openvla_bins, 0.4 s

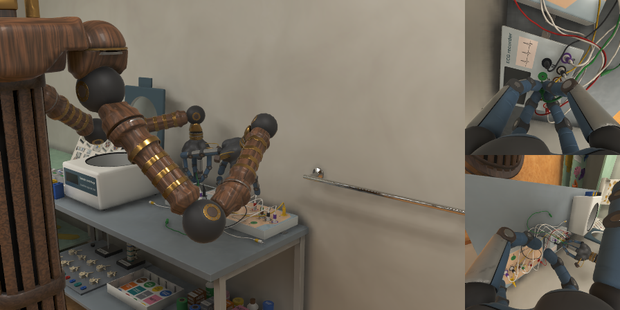R -46 75 1712, -51 58 64, 12 -69 71, 12, tips 0 -15 163, 146 0 158, 0 16 163, -145 0 158. L -154 105 2192, 1 97 24, 28 22 -93, 5, tips 0 13 178, 14 -1 178, 0 -12 178, -11 -1 178. Base. Camera 755, -1 -97 -24

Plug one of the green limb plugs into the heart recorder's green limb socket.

128 128 128 128 128 128 15 128 128 128 128 128 128 128 128 128 128 128 128 128 129 128 128 128 127 0 128 132 132 133 128 135 128 123 135 123 128 135 128 128 128
